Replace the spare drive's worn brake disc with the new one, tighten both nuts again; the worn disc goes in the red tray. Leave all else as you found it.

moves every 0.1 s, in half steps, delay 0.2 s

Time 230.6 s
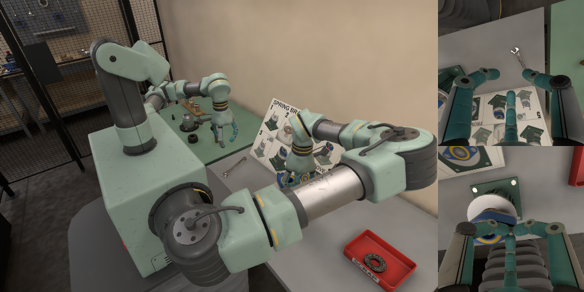C534 R550648398500600500462500407008t500488632i510507631m490505632e570572332 L491638463500600499426501568044t500530647i526485646m474485646e429592493

R500498496500654500500
R500498496500654500500e503524499
R500498496500656500500
R500498496500656500500
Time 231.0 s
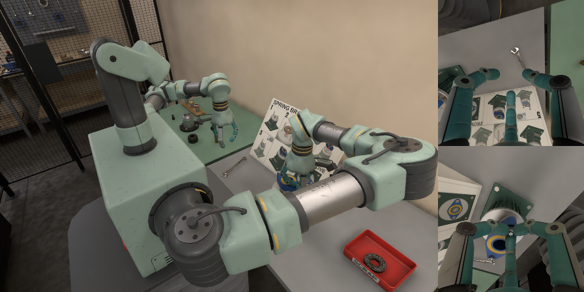C534 R550648398500600500404500471008t500488632i510506631m490505632e571576332 L491638463500600499426501568044t500530647i526485646m474485646e429592493

R500498496500654500500
R500498496500652500500t500505497i493495495
R499498495500584500500t500502499i497497498m504498498
R499498495500488500500t500499500i499500500m499500500
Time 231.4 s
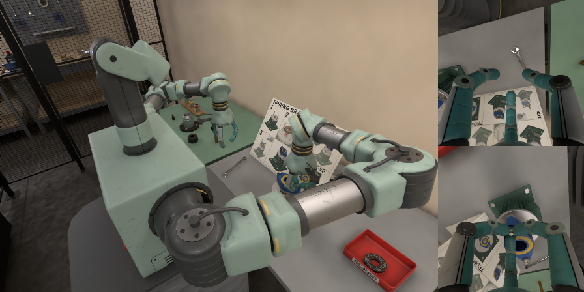C534 R550648398500600500417500556008t500488631i511507632m490506632e571581331 L491638463500600499426501568044t500530647i526485646m474485646e429592493

R499498495500400500500t500498500i501501500m498501500
R499498495500358500500t500496500i503501500m497501500
R499498497500346500500t500495500i504501499m497502499
R498498496500346500500i504501499
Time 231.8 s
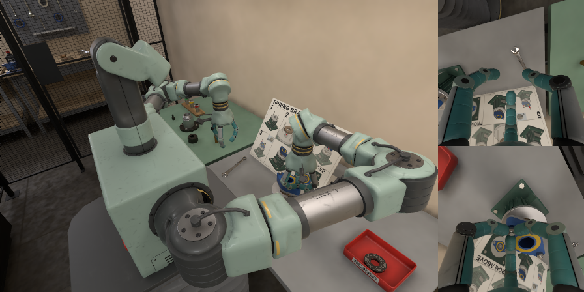C534 R550648398500600500415500552011t500487632i511508632m487506633e571579331 L491638463500600499426501568044t500530647i526485646m474485646e429592493

R499498497500346500500i502501500m499502499
R499498497500346500500m499502500
R499496497500346500500i501500501
R499496497500346500500t500499501m499501501
